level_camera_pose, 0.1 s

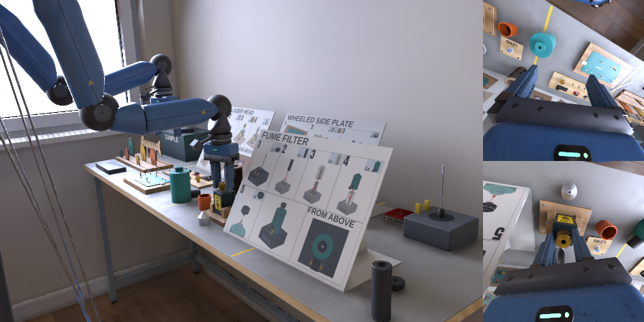R -72 343 1188, 0 100 0, -82 0 58, 35. L -268 218 1439, 0 100 0, -76 0 65, 94. Base. Camera 1208, -1 23 97, 100 5 0
R482586547500600500418500558035 L433554610500600500424500565094 B500500500

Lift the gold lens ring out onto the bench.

R482586547500600500424500566016
